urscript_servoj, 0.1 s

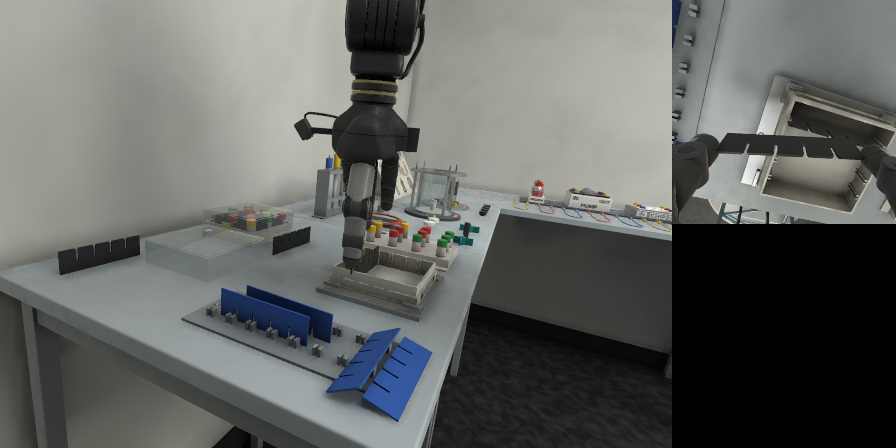R joints -25 60 -9 120 89 4 5, 542 120 102, 2 -7 -100, 28 -96 7, 120, tips 0 -67 180, 30 127 155, 0 76 179, -30 126 155. Torso joints 785. Camera 352 608 235, 41 -88 -23, -89 -44 9
servoj([-0.4329, 1.0525, -0.1587, 2.0988, 1.5557, 0.0683, 0.0890])
rq_move(55)
set_thumb([0.000, -0.067, 0.180])
set_index([0.030, 0.127, 0.155])
set_middle([0.000, 0.076, 0.179])
set_ring([-0.030, 0.126, 0.155])
set_torso([0.785])

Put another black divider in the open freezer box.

servoj([-0.5152, 1.0696, -0.2683, 2.1407, 1.8035, 0.1737, -0.0558])
rq_move(80)
set_thumb([0.000, -0.055, 0.181])
set_middle([0.000, 0.061, 0.182])
set_ring([-0.030, 0.127, 0.155])
